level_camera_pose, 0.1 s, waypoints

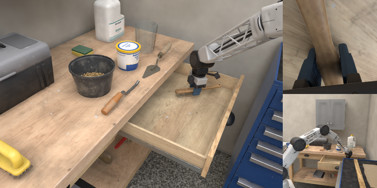R 317 689 971, 0 100 0, 26 0 -96, 30. Camera 1437, 3 60 80, 100 -5 0
R579672493500600500526500404030

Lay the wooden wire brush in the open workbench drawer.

R579674493500600500526500403000
